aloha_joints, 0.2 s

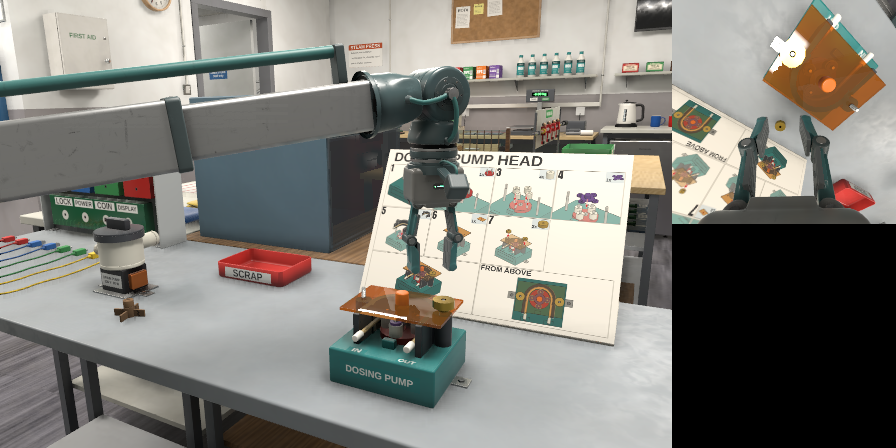R joints -54 96 205 205 0 -96 101, 556 701 1018, 0 0 -100, -73 -68 0, 40. Torso joints 662. Base. Camera 838 27 1241, -54 81 -23, 84 54 -3
[-0.946, 1.679, 0.205, 0.205, -0.002, -1.680, 1.771, 0.42, 0.662, 0.000, 0.000, 0.000]

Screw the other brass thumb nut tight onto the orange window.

[-1.006, 1.623, 0.213, 0.213, -0.002, -1.623, 1.206, 0.42, 0.662, 0.000, 0.000, 0.000]
